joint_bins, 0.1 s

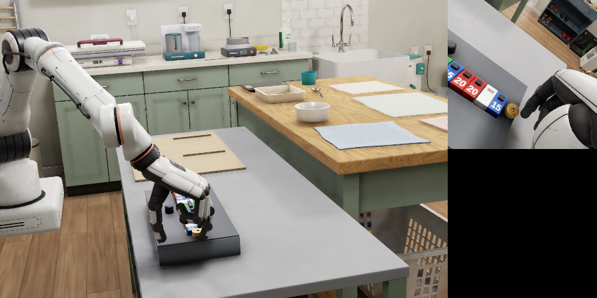R joints 60 34 81 20 62 -96, 484 -520 82, -6 1 -100, 100 -2 -6, 48, tips 22 19 176, 22 114 178, 9 62 105, -14 57 94, -30 55 85. Torso joints 405. Base. Camera 333 -1684 605, 20 94 -27, 97 -23 -5

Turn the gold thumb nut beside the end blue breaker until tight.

126 124 135 130 125 129 90 128 128 128 128 128 128 128 128 128 128 128 128 128 128 128 128 128 128 128
